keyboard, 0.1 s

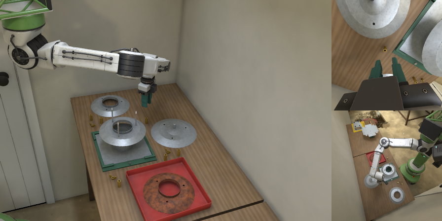R -39 917 1341, -1 100 0, -45 0 -89, 27. Base. Camera 1044, 4 58 81, 100 -6 0

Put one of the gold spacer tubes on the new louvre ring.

> d1 f19 w2 q2
